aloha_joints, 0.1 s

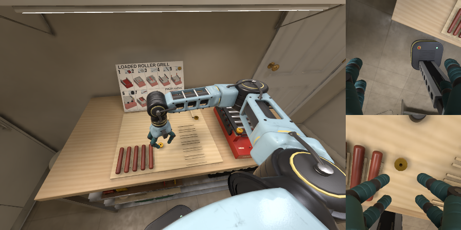R joints 84 45 -90 118 -95 89 -15, 400 -130 89, -1 -1 -100, -3 -100 1, 38, tips 18 -27 131, 19 27 131, -19 26 131, -19 -27 131. L joints 6 126 23 105 134 -104 116, 350 341 387, 0 0 -100, 0 -100 0, 112, tips 19 66 131, 19 -66 131, -19 -66 131, -19 66 131. Torso joints 715. Base. Head -28 46. Camera 125 -37 556, 61 -33 -72, -48 -88 0
[0.107, 2.204, 0.399, 1.835, 2.340, -1.815, 2.033, 1.00, 0.019, 0.066, 0.131, 0.019, -0.066, 0.131, -0.019, -0.066, 0.131, -0.019, 0.066, 0.131, 1.473, 0.790, -1.572, 2.061, -1.665, 1.552, -0.268, 0.34, 0.018, -0.027, 0.131, 0.019, 0.027, 0.131, -0.019, 0.026, 0.131, -0.019, -0.027, 0.131, 0.715, 0.000, 0.000, 0.000, -0.495, 0.799]

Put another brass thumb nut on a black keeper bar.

[0.107, 2.203, 0.399, 1.835, 2.340, -1.815, 2.033, 1.00, 0.019, 0.066, 0.131, 0.019, -0.066, 0.131, -0.019, -0.066, 0.131, -0.019, 0.066, 0.131, 1.464, 0.779, -1.578, 2.053, -1.683, 1.535, -0.282, 0.34, 0.018, -0.027, 0.131, 0.019, 0.027, 0.131, -0.019, 0.026, 0.131, -0.019, -0.026, 0.131, 0.715, 0.000, 0.000, 0.000, -0.494, 0.799]
